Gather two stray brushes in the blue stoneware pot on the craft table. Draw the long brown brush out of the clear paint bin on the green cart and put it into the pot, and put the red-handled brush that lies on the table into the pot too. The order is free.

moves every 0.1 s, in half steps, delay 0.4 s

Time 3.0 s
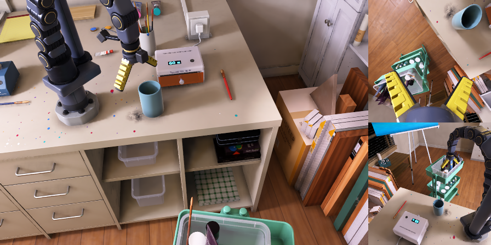C547 R465626411500600500561500579088e430555436

hold
R505504505500502500500
R514510516502506500495
R526522533504514501500
R540534547506520501495
R550542560508526501500
R557544569508530501495
R560548573508530503500
R562550575510530503494
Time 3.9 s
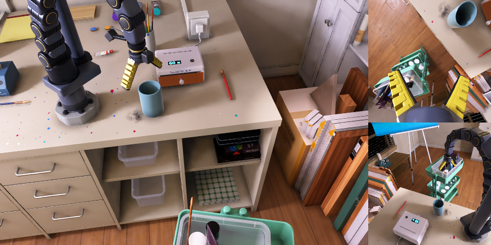C547 R469629416500600502567499574081e433556438

R562548575510530501500
R562548573510530501495
R560552573510532501500
R560550573508532501494
R560550573508530501500
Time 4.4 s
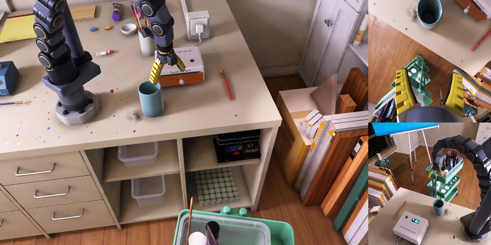C547 R485642435499599510585495553070e447565445

R562548575510530501494
R560550573510532501500
R562548573510532501494
R561550571510532501500
R560550573508530501493
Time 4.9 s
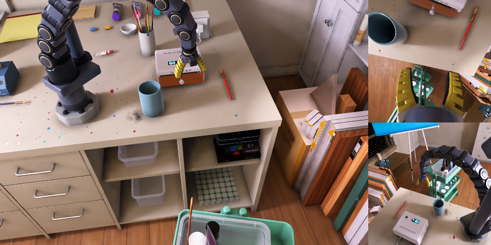C547 R502656455502598518596493526059e461577454

R561550571508530501500
R561550571510532501494
R559554569510530499500
R555562566508526499497
R549570556506522501500
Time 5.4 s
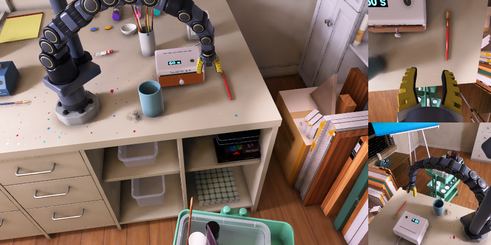C547 R519669475507596526600494496049e474593461

R542578547504516500500
R531578534502510500500
R523572525
R518554514500502498500
R509534507
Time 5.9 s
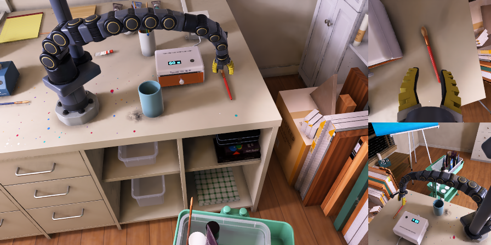C547 R534686493512594531596497471043e484615468

R504516500
hold
hold
hold
R498504500
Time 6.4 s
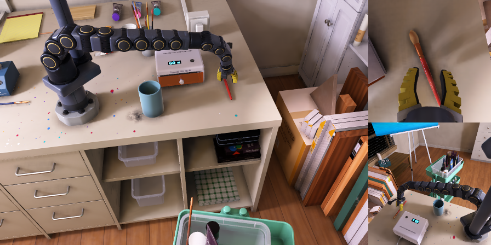C547 R539701499514594531595497468043e488636472

R496506502
R496508502
R496508500
R498508500
R500508500
R500510500
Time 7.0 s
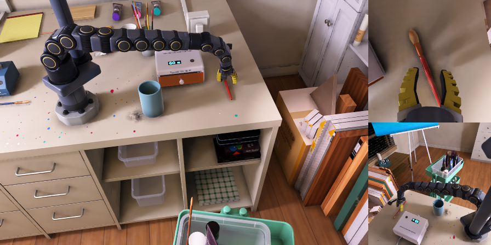C547 R538702499514594531595497468043e488637472

R500512500
R500512500
R500512500
R500500500
hold
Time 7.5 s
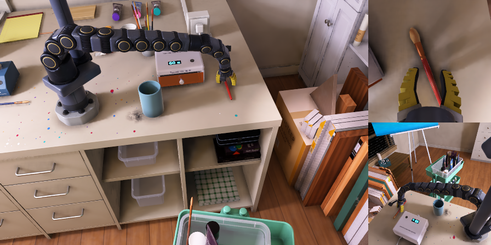C547 R538704499514594531595497468043e487638472

hold
hold
hold
hold
R500500500500500500460
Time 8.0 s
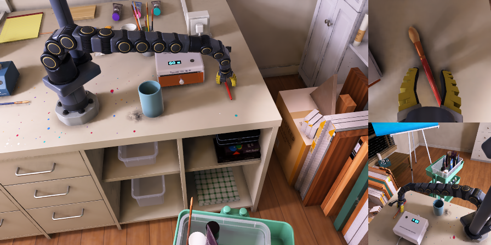C547 R538705499514594531595497468043e487640472

R500500500500500500460
R500500500500500498460
hold
hold
hold
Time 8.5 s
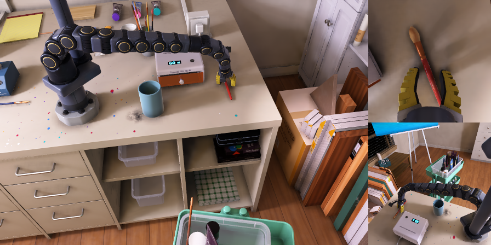C547 R537705499513594531595497468034e487639472

hold
hold
hold
hold
R495498489500498502500
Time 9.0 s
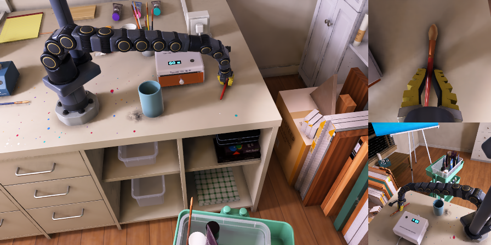C547 R538705499515594531595496468006e487638472

R486494471500496502500
R475490447500490502500
R465490430502482504500
R462498424503480506500
R467502432500482504500
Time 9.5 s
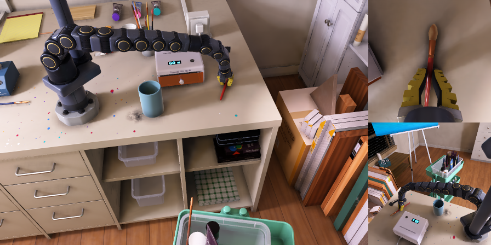C547 R537704497514594531595496469005e487638472

R476508453500488504500
R486506471500494502524
hold
hold
R500500500
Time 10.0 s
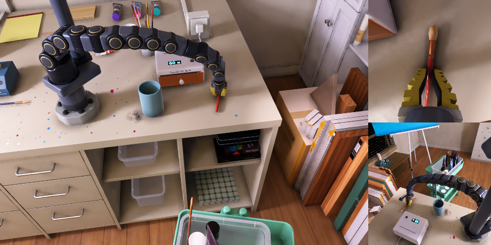C547 R528704480506594534599500484005e485630458

hold
hold
hold
R500498502496500500500
R501496506492500501500
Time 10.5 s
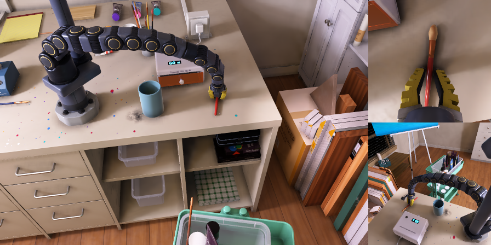C547 R527704477505594534599500485028e485630455

R501492512486500502500
R504490516478500503500
R503494524472500503500
R504498530468500506500
R504500530467500506500
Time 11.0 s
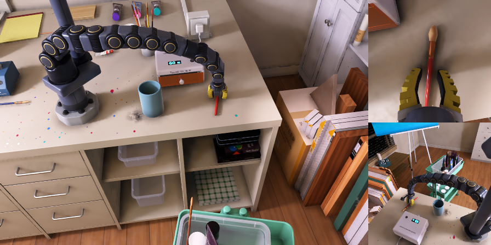C547 R527704478504595530599500485032e485629457

R503504528468500504500
R505504524474500503500
R502502518480500502500
R501502510488500501500
R499502506494500501500
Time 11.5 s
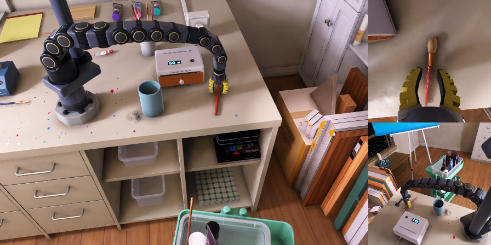C547 R528703485500600503599500485032e486629472

hold
hold
hold
R500502500
R500506500
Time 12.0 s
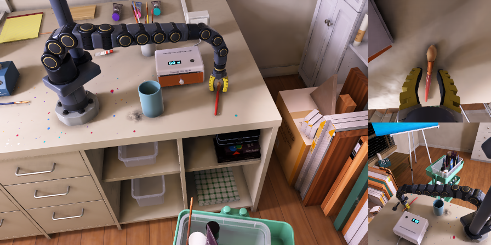C547 R528703488498599490599500485032e486635481

R500508500500500500497
R500510502
R500510500500500500497
R500510500
R500500500500500500497
R500500500500500500505
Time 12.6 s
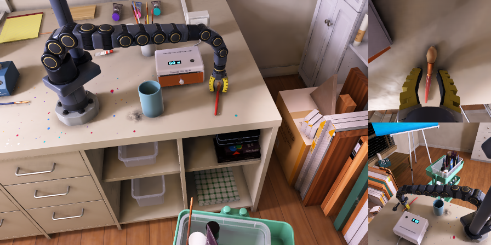C547 R528704489499599490599500485030e486636482

R500500500500500500508
hold
hold
hold
R500500500500500500490
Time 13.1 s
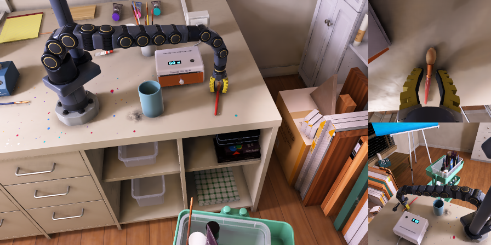C547 R529705489499599490599500485027e486637482

hold
R498500498500500500473
hold
R500500500
hold
hold
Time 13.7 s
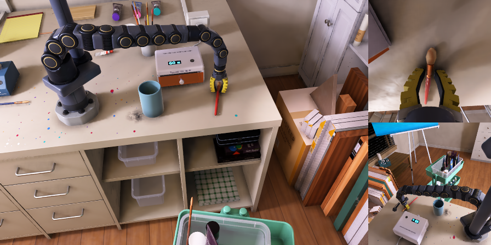C547 R529705489499599490599500485016e486637482

hold
hold
hold
R496490499504500500500
R488474500508502499500
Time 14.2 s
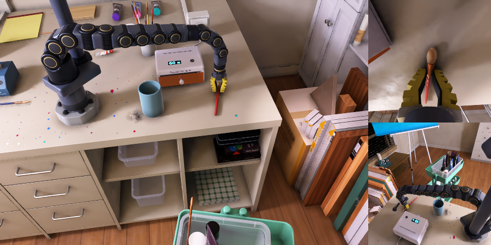C547 R529705489499599490599500485006e486636482

R482448498514504496500
R473432495519508494500
R465420494523510493500
R461418495525508493500
R457414493527510493500
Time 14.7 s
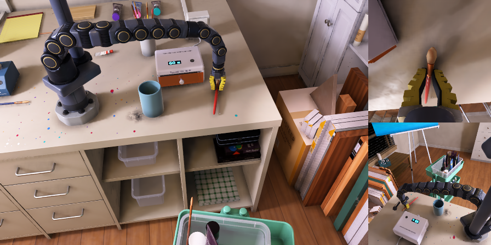C547 R527701489500600494599500484006e486631480

R451410492527510493500
R445410493529510490500
R439412494529510490500
R435416494529510492500
R433418492529508492500
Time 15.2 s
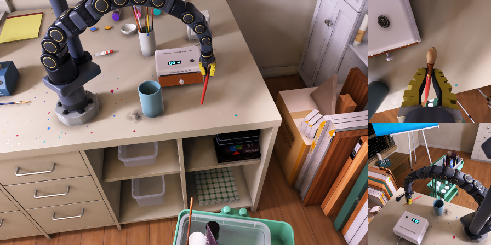C547 R516679487509598517597496474005e477601475

R429422493529508492500
R427424493529508492500e413446434
R420434490531510492500e406460425
R413448485531510490500
R414468489529508490500
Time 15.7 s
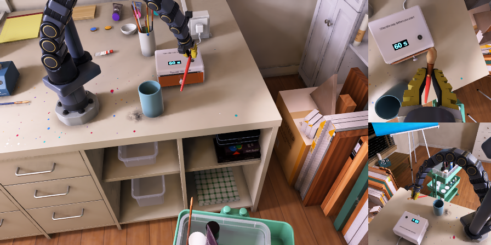C547 R498656484520589541593495464005e458577462

R424488491525508493500
R445498493518504496500
R467502494510502497500
R485502496
R496502499502500500500
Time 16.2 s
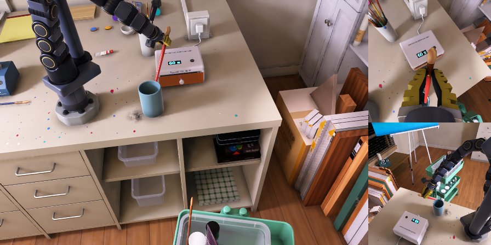C547 R476642482533572561589498454005e432569440

hold
R500500500
hold
R500506496
R497518492504500500500
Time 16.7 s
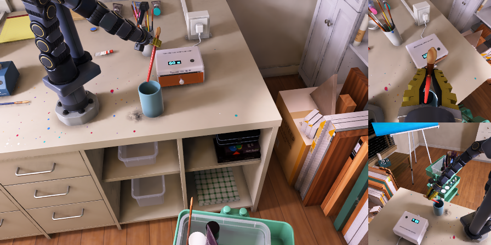C547 R469643481535567565588500453005e423573432

R494534485506500497500
R491552479507500495500
R489564473509500495500
R488570471511500495500
R488570471511500495500
R488570471509500495500
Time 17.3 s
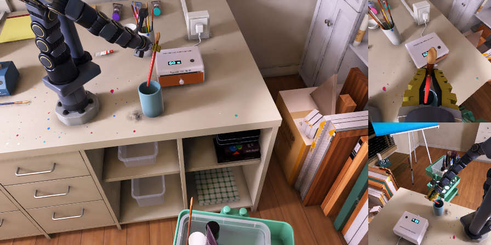C547 R468648478536565567588500453005e424578427

R489560475507500495500
R492544483506500497500
R495526491
R498514496502500500523
hold
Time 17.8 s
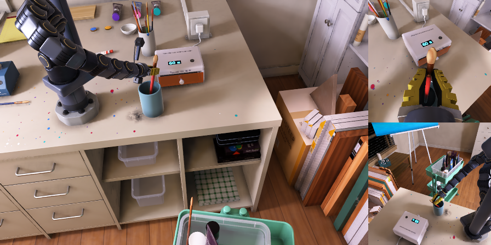C547 R465667471539555573588500453005e422604410

hold
hold
hold
hold
R497492490496500502500
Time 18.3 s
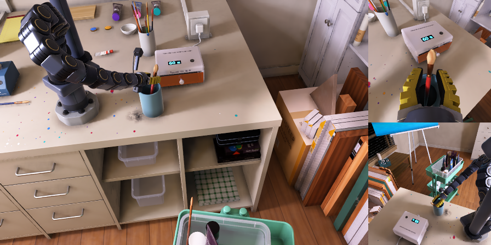C547 R464673469540553575588500453031e420612405

R491480475490500503500
R488468453483500506500
R492464433477498511500
R507474412471498512500
R524488402469498510500
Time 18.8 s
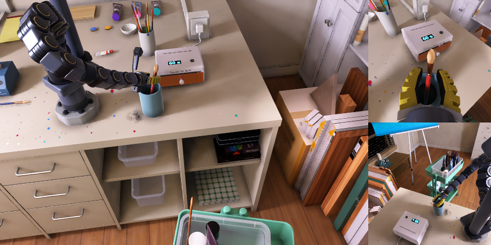C547 R463671467539555574588500453031e420611406

R536496399469498510500
R540500398469498510500
R540500400469498510500
R540500398467498508500
R540500400467496508500
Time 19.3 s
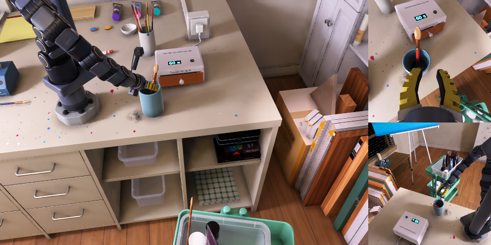C547 R465665445533575558589497454031e422588410

R540502398469498510500
R540502398469498510500
R540500398467498508500
R540502398467498508500
R538502399469498510500
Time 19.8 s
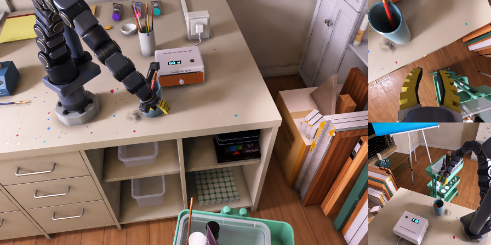C547 R476664417524591534590491458031e436581414

R536502399469498510500
R537502397467498508500
R537506397467498508500
R535508397465498508500
R529526406465496510500
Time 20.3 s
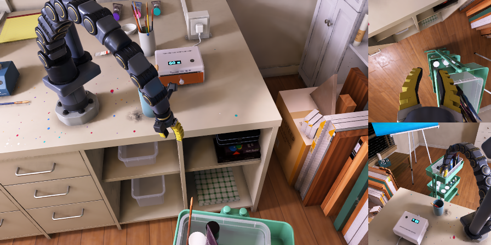C547 R487665390514599506592489463031e449585412

R524546416465496510500
R516558437469498508500
R507560459475498507500
R499546474482500504500
R499530488490500501500
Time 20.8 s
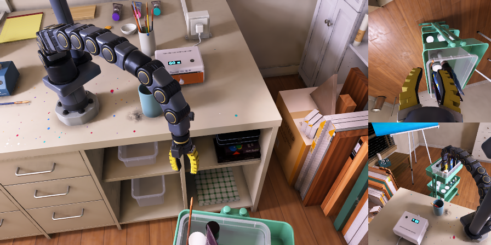C547 R497668363506597475595487470031e457600404

R500514496
R498504498498500502500
R498500500
hold
R500502500
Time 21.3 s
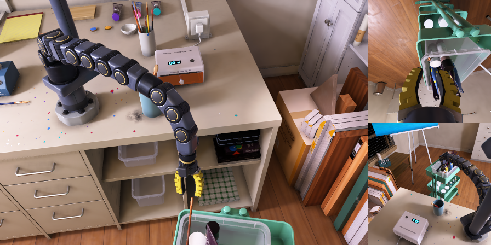C547 R498680355502591460595486473031e461615402

R499516492
R500532486500500500495
R499548478
R501556474500500500497
R501546478
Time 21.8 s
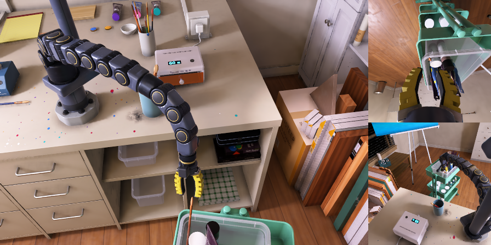C547 R498680355501591459595487473031e462616402

R502532488
R501516494
hold
hold
hold
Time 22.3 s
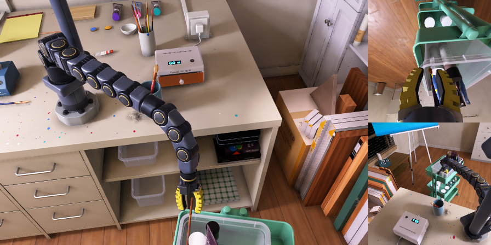C547 R498692349501591459595487473027e462630398

R500500500500500498473
hold
hold
hold
hold
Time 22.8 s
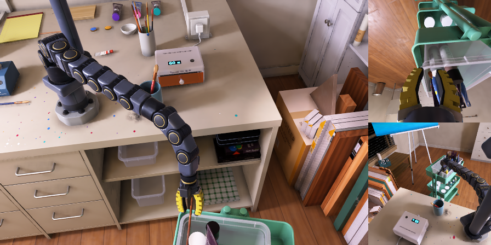C547 R498694349501591459595487473026e462633398

hold
hold
hold
hold
hold
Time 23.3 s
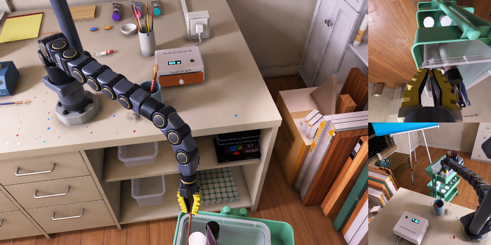C547 R499694349502591459595486473002e462632397

R501490510
R503476524
R507458541
R511440557
R511430569
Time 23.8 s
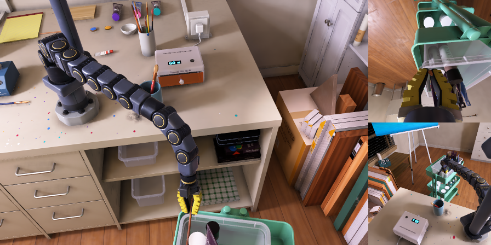C547 R498694349502591459595486473002e462632398

R511424573500500502500
R514422577
R514420577
R510422577502500500500
R508422578506498499500
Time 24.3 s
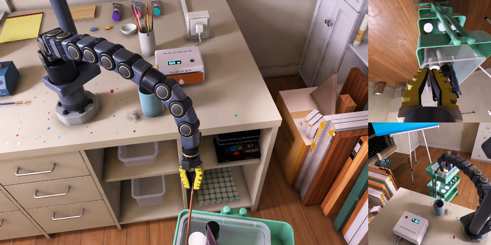C547 R501679363502591459595486474002e464614406

R498422577510498501500
R487420576516496500500
R475424576522492499500
R465426573528490500500
R458428568532490500500
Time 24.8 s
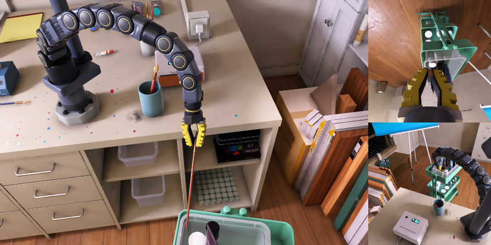C547 R503658385502592461596487474002e464593424

R451436563536488500500
R449438559538488499500
R449438557538488499500
R447442559536488500500
R449442557536488498500
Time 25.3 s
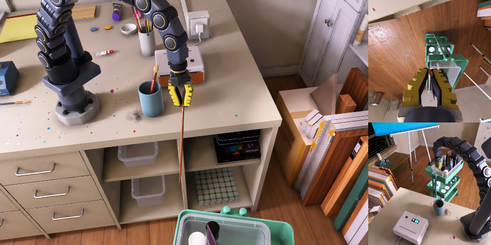C547 R494639404505599484597491479002e454572434

R449444557538488499500
R447448557536486500500
R443458560536486500500
R441470562538488499500
R441480564538488499500e451492492
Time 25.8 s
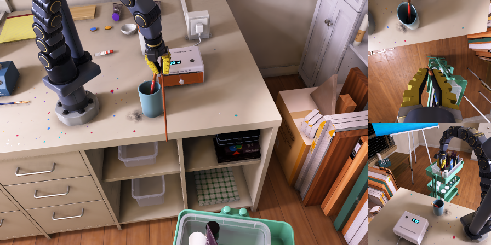C547 R479623420507598518599495487002e438558433

R441490564536488498500
R447498557532490498500
R457502546526492499500
R469504530516494500500
R484502516508496501500
